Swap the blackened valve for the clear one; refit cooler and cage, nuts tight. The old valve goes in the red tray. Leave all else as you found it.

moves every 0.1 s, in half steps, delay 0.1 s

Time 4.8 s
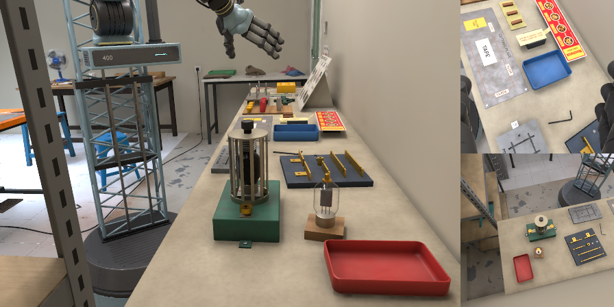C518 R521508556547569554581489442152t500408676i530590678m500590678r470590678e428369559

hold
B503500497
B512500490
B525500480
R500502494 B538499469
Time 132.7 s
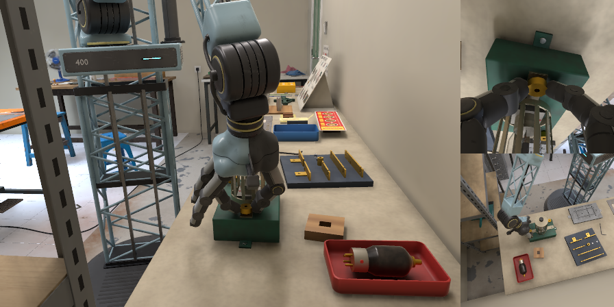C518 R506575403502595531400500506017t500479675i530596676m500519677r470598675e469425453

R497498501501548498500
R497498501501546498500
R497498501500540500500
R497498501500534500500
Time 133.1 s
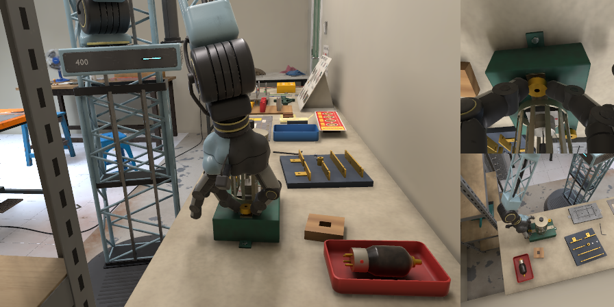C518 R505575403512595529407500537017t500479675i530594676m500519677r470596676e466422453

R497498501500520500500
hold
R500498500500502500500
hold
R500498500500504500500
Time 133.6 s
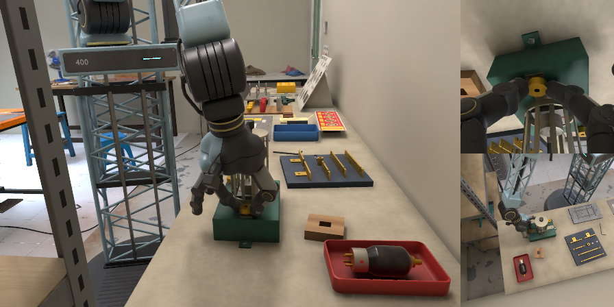C518 R505575403514595528411500545017t500479675i530594676m500519677r470596676e466421453

R499498502500518500500
R497498501500532500500
R497498501501538498500
R497498501501536498500
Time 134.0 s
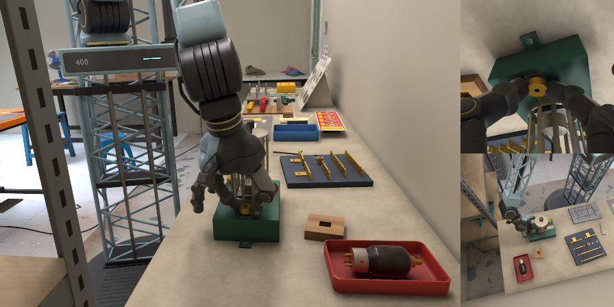C518 R505575403518595526418500557017t500478675i530594676m500519677r470596676e465419453

R497498501500524500500
hold
R500498500500504500500
hold
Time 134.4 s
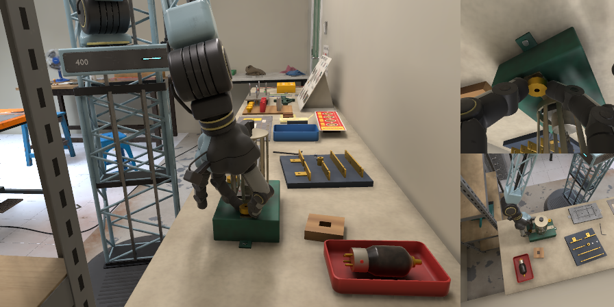C518 R505575403522595523426500567017t500478675i530594676m500519677r470596676e464418454

Rt500522490m500468484r500499500
Rt500508497m500488496
Rt500499500m500499500r500501500
R500498500500504500500m500501500r500501500
R500500500
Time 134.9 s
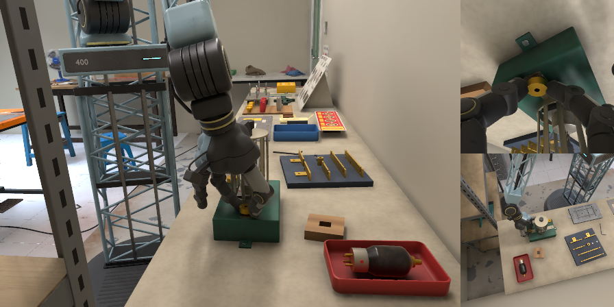C518 R505574403522595523426500568020t500477675i530594676m500520677r470596676e464418454

Rt500500499
R499500502t500497500m500501500
Rt500494500i500510495m500505500r500509495
R500498500500496500500t500493500i500519489m500507500r500516491
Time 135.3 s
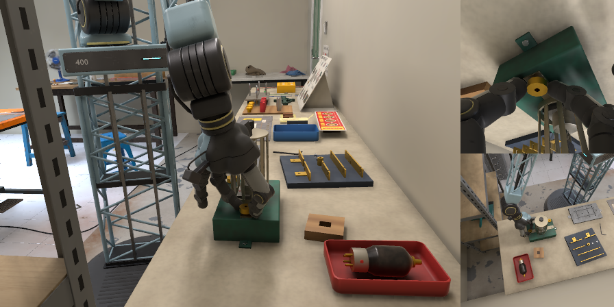C518 R505574403522595523427500569026t500474675i530596676m500523677r470598675e464418454

R500500500500488500500t500496500i500520489m500505500r500520487
R500500500500478500500i500519487m500502501r500518487
R501500498500468500500i500512491r500513490
R503500499500460500500i500508493r500508493
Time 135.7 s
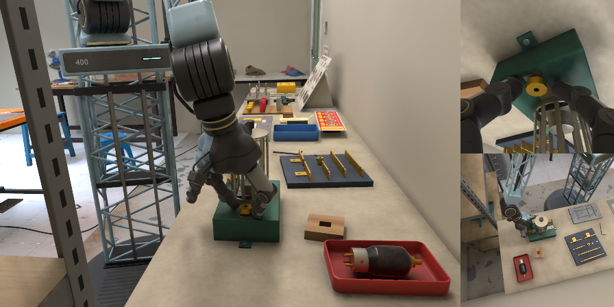C518 R505574403519595526418500557034t500470675i530619661m500528678r470620661e465419453

R503500499500458500500i500505496r500505496
R502500501500458500500
R501500498500458500500i500502499
R503500499500456500500
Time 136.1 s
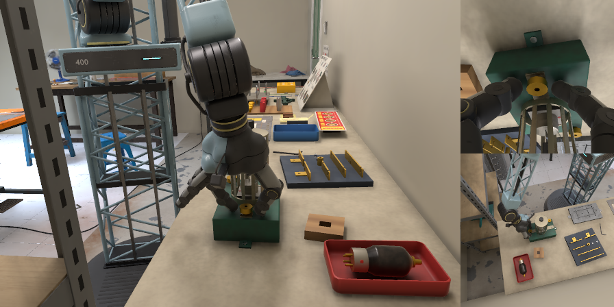C518 R506574403510595530404500529034t500470675i530625657m500528678r470625657e467423453

R503498499500456500500
R502500501500458500500
R500500500500458500500
R502500501500460500500i500502498
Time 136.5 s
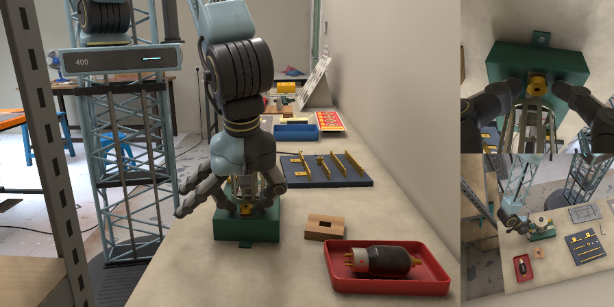C518 R506574403500595532400500498034t500470675i530623659m500528678r470625657e469426453

R502500501500466500500
R502500501500474500500t500501501m500498500
R500498500500484500500t500504501i500502498m500495500
Rm500495500
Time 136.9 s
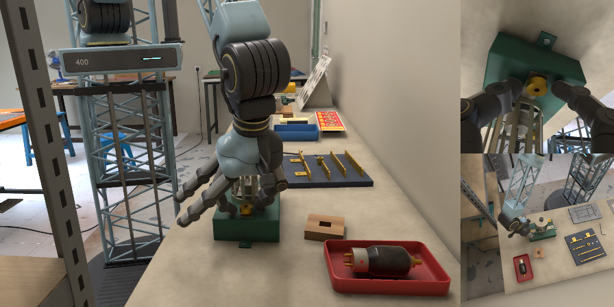C518 R506574403493595531402500478032t500471676i530623659m500526678r470625657e471427453

Rt500505500m500495500
Rt500506500m500495500
Rt500506500m500495500
R500500500t500506500m500494500
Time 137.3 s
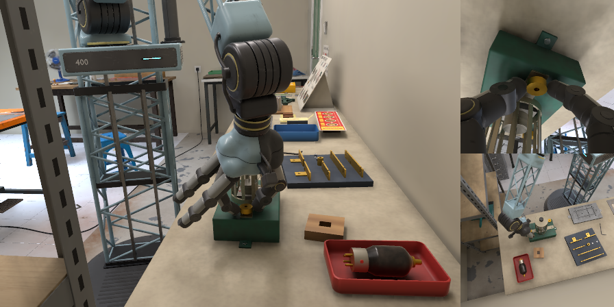C518 R506574403493595531403500478021t500476677i530622659m500521679r470625657e471427453

Rt500506497i500502498m500490496r500499501
Rt500517492i500499501m500473487r500496503
Rt500527486i500495504m500459476r500493506
R500500500500502500500t500530485i500492506m500456474r500492506
R500498500500514500500i500491507r500492506
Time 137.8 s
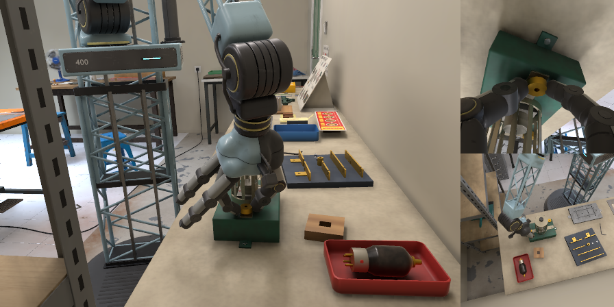C518 R506575403493595531402500478017t500478675i530617664m500519678r470619662e471427453

R498498499500526500500i500492506r500492506
R498498499500538500500i500492505r500492505
R498498499500544500500r500492505
R498498499500542500500i500495503r500492505
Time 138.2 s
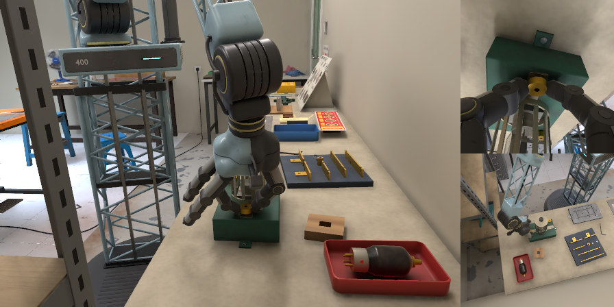C518 R506575403500595532400500502017t500478675i530607670m500519677r470608669e469426453

R498498499500536500500i500493504r500492505
R498498499501522498500i500493504r500492505
R498498499501510498500r500493504
hold
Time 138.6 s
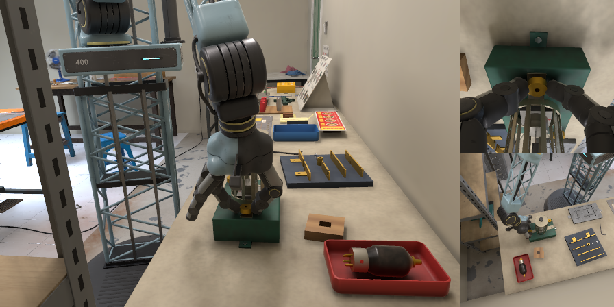C518 R506575403506595532401500517017t500478675i530600674m500519677r470600675e468424453

Ri500497501r500498501
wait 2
Ri500497501r500499500
hold
R498496499
Rr500498501
hold
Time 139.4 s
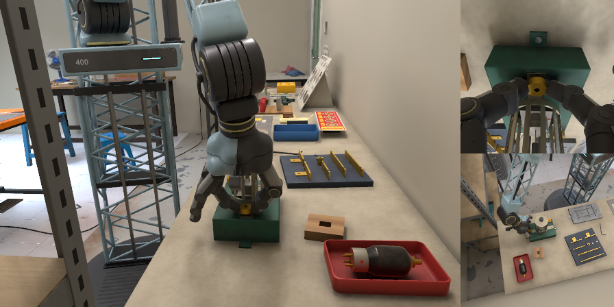C518 R506575403506595532401500517017t500478675i530595676m500519677r470595676e468424453

hold
Rt500516494m500476490
Rt500501500m500499500r500501499
Rt500499500m500501500
R500498500500504500500
Rt500500499
Rt500500499m500500499
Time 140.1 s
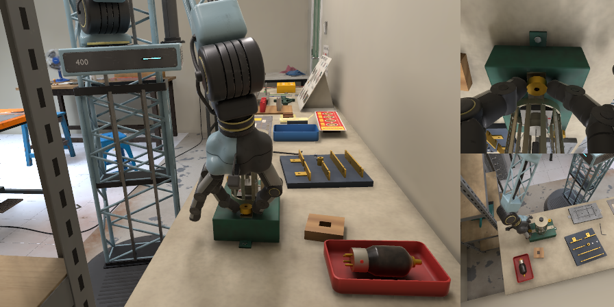C518 R506574403506595531402500518022t500475676i530595676m500521678r470596676e468424453

Rt500496499i500502499m500504499r500502499
R500496500498498499500t500498500i500510495m500503500r500510495
R505482497498492499500t500495500i500513493m500505500r500512494
R515470492497484501500t500493500i500519489m500507500r500515491
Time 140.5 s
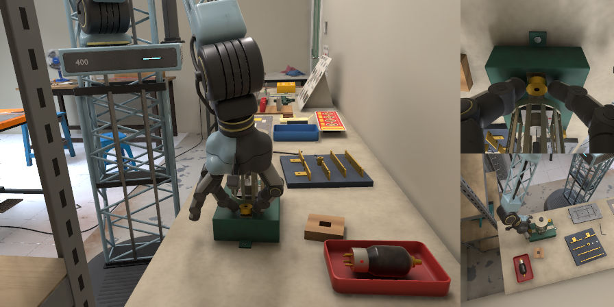C518 R506574403506595531402501518028t500473675i530600674m500524678r470601673e468423453

R533466481494466500500i500518488m500507500r500515490
R552472477491448501500t500496500i500514490r500514490
R562480484492436499500i500509493r500511492
R564486497492430499500i500506495r500507494
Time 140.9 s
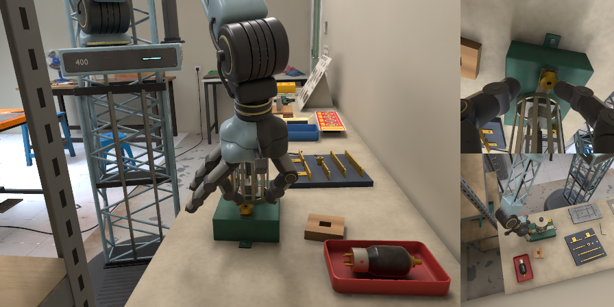C518 R513567399497596527401500489040t500467675i530620661m500531678r470619662e473425457

R563492514494428498500
R564494531498428499500r500501499
R557498544501428498500
R551500552501428498500r500503497
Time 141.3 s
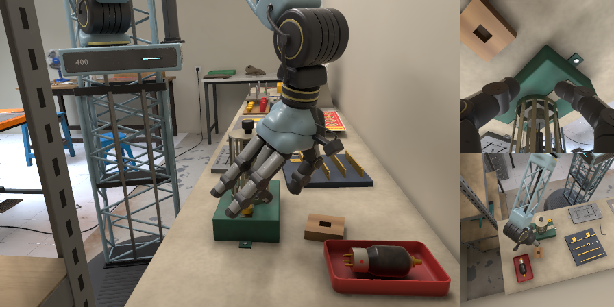C518 R526566403485597520420500441041t500467675i530624657m500531678r470621661e481427462

R542500560500430500500r500504496
R536498564498430499500r500504496
R529498568498428499500r500503497
R515498570500428500500
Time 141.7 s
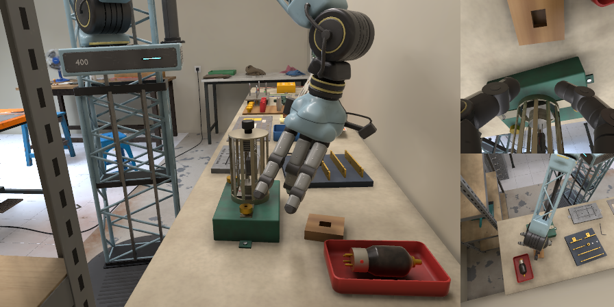C518 R535566415478597510460500408041t500467675i530624657m500531678r470621660e487422471

R504498573500428500500r500503497
R495500574500428500500r500503497e499452537
R485498573500430500500
R477498570502430501500r500503497
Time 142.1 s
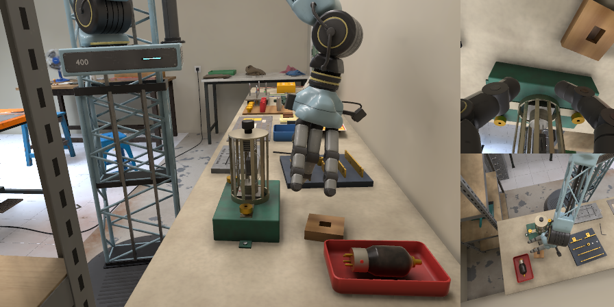C518 R536566430476597497513500401041t500467675i530624657m500531678r470619662e488413479

R467498565502428501500r500503497
R458500560500428500500r500503497
R449498553500430500500r500503497
R445498547500430500500
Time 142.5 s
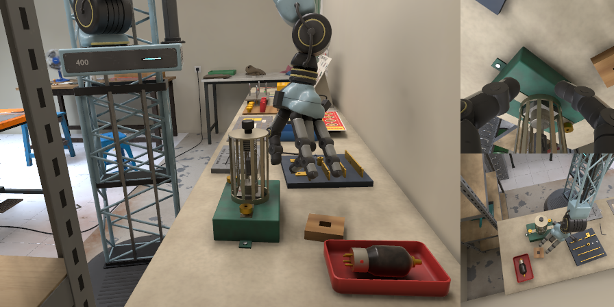C518 R529566443481597485561500421041t500467675i530624657m500532678r470617664e485402487

R438500537502430501500r500505496
R432500529502428501500
R430500515503428499500
R431502505504430499500r500505496
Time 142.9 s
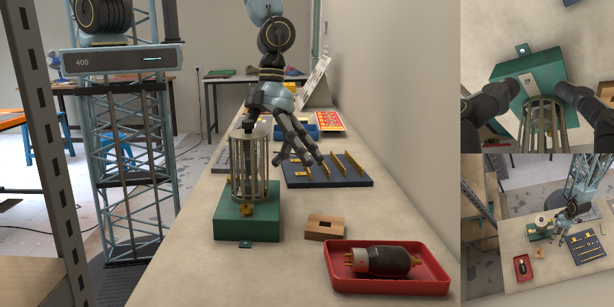C518 R516566450491597478593500463041t500467675i530624657m500532678r470619662e479393491

R432504491506432500500r500505496
R439506480506438500500
R452506480506452500500
R469504486504466501500
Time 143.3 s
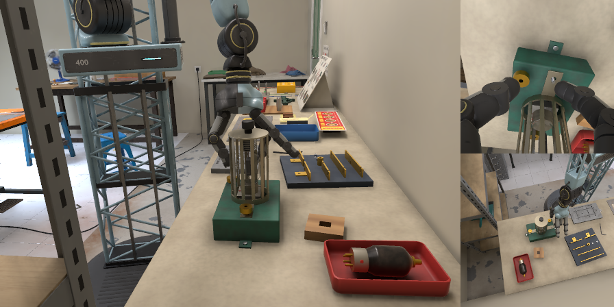C518 R503567448502598479600500510041t500467675i530624657m500532678r470623658e471389486

R486502491502482501500r500502498
hold
hold
Rr500503497
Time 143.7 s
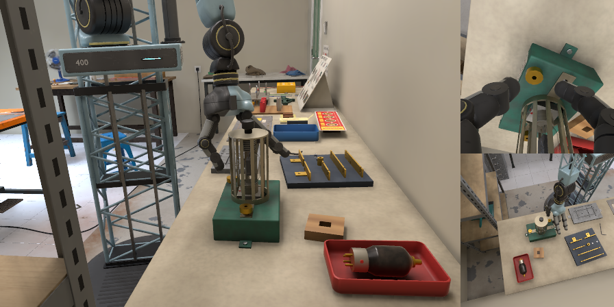C518 R500567447504598481598500521041t500467675i530624657m500532678r470623659e469389483

hold
R498500499
hold
R498500499
R498500499
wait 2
R500500500
R499508497r500502498
R499524491501502498500t500502500i500499501m500496500r500501499
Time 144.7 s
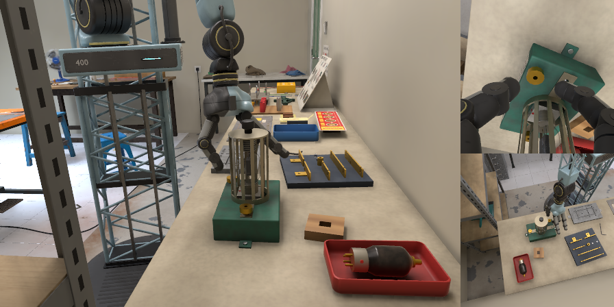C518 R500567447504598481598500521041t500467675i530624657m500532678r470623659e470390483

R499534491t500501500i500500499m500499500r500502498
R498536493t500503500m500497500r500503497
R499526497i500499500m500497500r500503497
R499514497t500500501i500501499m500500501
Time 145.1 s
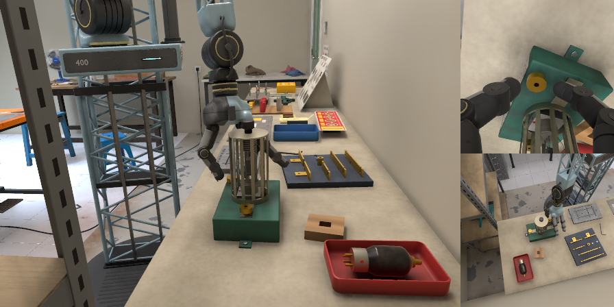C518 R499574445504598482598499520037t500469675i530624657m500529678r470621660e476396483

R501502498t500501500i500501500m500499500
Rt500504499i500500501m500494499r500502498
Rt500508498i500494505m500489497r500497502
Rt500509497i500493506m500487496r500494505
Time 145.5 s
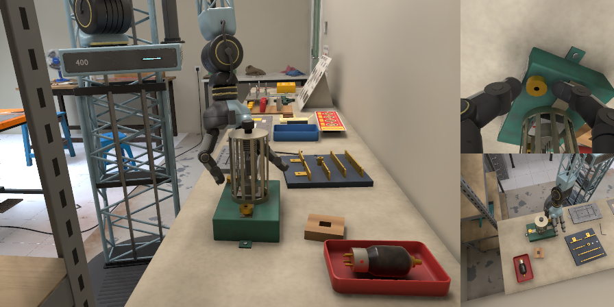C518 R500575445505598481598499520031t500471675i530625657m500525677r470620661e477396484

Rt500509498i500493506m500489497r500493505
Ri500492506m500491498r500495504
Rt500507499i500492506r500496503
Ri500492506m500490497r500494504
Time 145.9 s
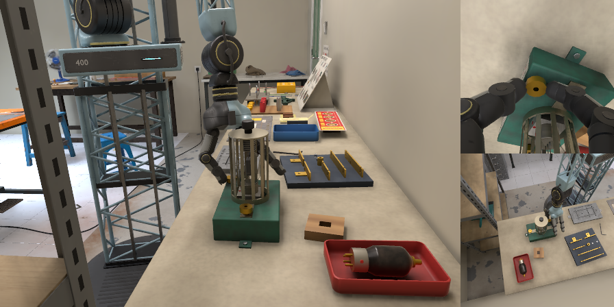C518 R500575445504598481598499520021t500476674i530615665m500520676r470611668e477396484

Rt500507499i500492505m500489497r500497502
Rt500508498i500492505
Rr500499501
Ri500494503m500488496
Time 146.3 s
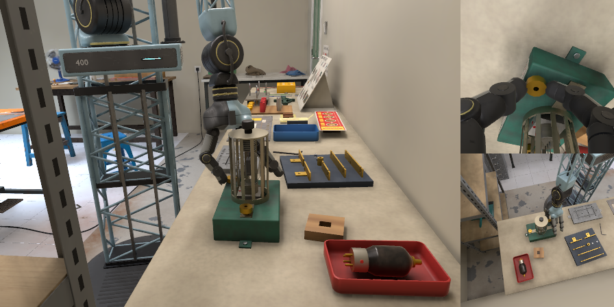C518 R500575445504598481598499520020t500476675i530605671m500520677r470607671e477396484

Rt500508498i500495503r500499500
R501500503
Ri500496502r500502498
hold
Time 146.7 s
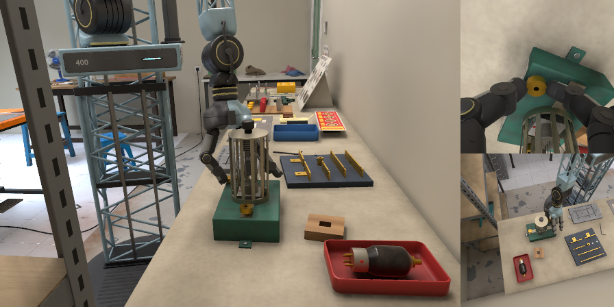C518 R500575445504598481598499520020t500476675i530600674m500520677r470602674e477396484

hold
R503484499
R511470499i500498500
R533472496
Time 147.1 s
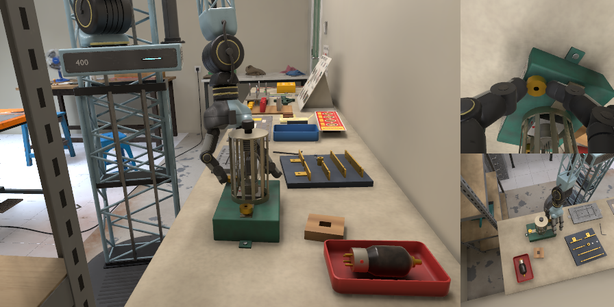C518 R500573445504598481598499520020t500476675i530597675m500520677r470602674e474393483

R552486496i500498501e471502466
R556496497
R543500497
R523500499
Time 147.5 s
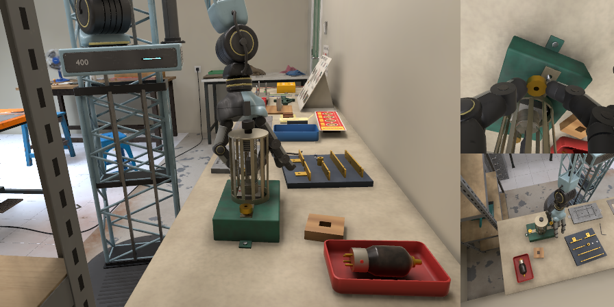C518 R510570444504598481598500520020t500476675i530595676m500520677r470602674e470395478

R509500499501500498500
hold
hold
R500502500501498498500
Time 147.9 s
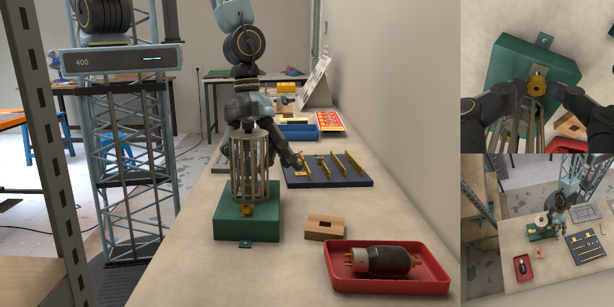C518 R512570444505598482598499520020t500476675i530595676m500520677r470602674e470395477

R500508500503498499500
R498510499503500499500
R498508499
R500506500
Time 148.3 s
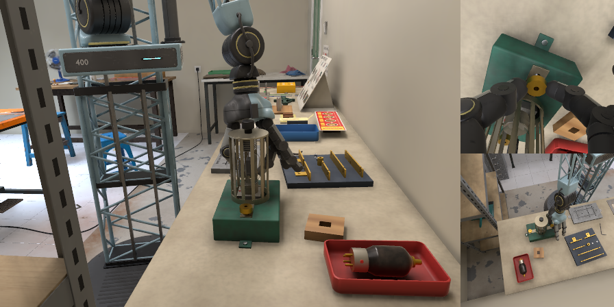C518 R512572444506598483598498520020t500476675i530595677m500520677r470602674e470396475

R500506500
R498506499
R497504501500502500500
R500500500500516500500
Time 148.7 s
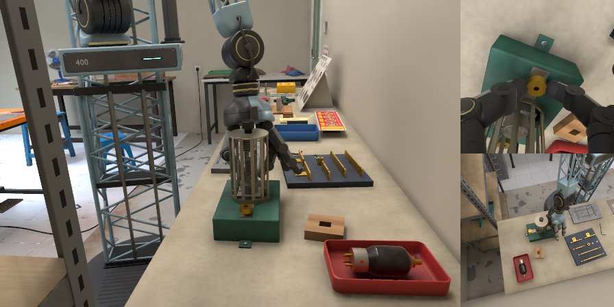C518 R512573444506598483598498520020t500476675i530595677m500520677r470602674e471397476

R500500500500532500500
R500500500500544500500
R500500500500552500500
R500500500500556500500
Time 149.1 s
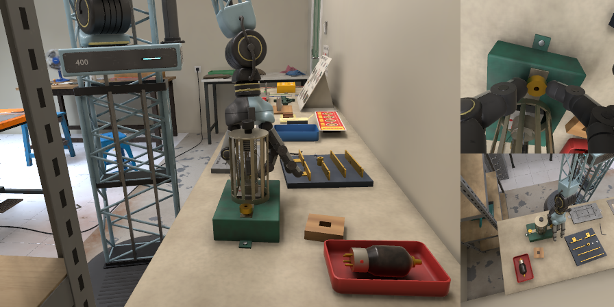C518 R512573444502598482600498496020t500476675i530595677m500520677r470602674e474398478

R502500501499556502500
R500500500499550502500
R500502500502540501500t500506498m500490497r500505497
R500500500500524500500t500502499m500497499r500502499
